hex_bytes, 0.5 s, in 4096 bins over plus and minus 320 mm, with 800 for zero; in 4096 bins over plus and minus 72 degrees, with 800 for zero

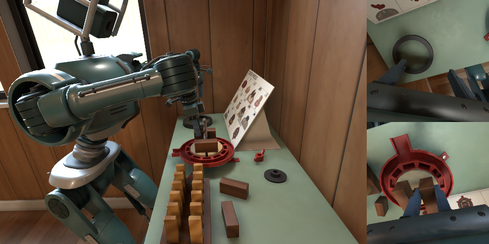R 23 359 774, 18 98 -1, 8 -1 100, 29. L 34 311 1081, 1 100 -1, -57 0 -82, 91. Base. Camera 480, -4 38 93, 100 10 0

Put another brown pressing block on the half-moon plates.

7FC7E584280480C7F0DD78008008008008008002BA800800800
